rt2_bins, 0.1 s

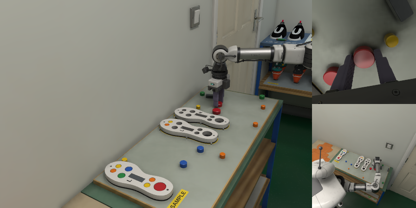R 776 -3 38, 0 -1 -100, 30 -95 0, 34. Base. Camera -97 833 623, 78 -45 -44, -53 -85 -5

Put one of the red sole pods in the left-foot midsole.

0 128 128 136 128 128 128 199 128 128 128
